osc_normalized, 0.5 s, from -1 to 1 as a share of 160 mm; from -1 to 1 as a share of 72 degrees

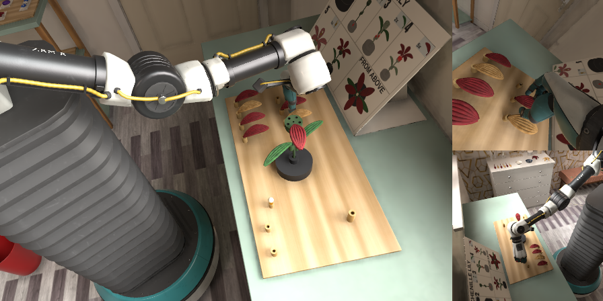R 587 -239 49, -1 3 -100, 48 88 3, 18, tips 15 24 124, 15 70 125, 6 44 74, -9 40 66, -22 39 60. Base. Camera 183 -711 712, 22 55 -80, 81 -56 -16

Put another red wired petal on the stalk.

[0.001, -0.001, 0.003, 0.000, 0.000, 0.000, 0.78, 0.005, 0.028, 0.000, 0.002, -0.027, 0.000, 0.000, 0.000, 0.000, 0.000, 0.000, 0.000, 0.000, 0.000, 0.000, 0.000, 0.000, 0.000]
